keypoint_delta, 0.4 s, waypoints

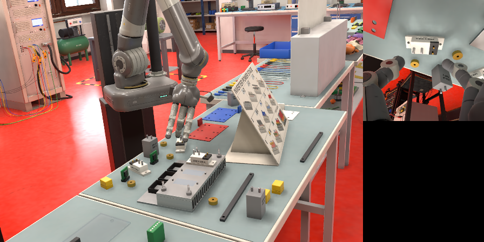R -50 521 1393, -26 96 3, -10 0 -99, 71, tips 0 -48 176, 30 125 157, 0 46 178, -30 124 158. Base. Camera 606, -3 34 94, 100 8 0

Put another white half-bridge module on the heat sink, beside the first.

R501553498500499505498499496t500500500i500500500m500499500r500500500 B500500500
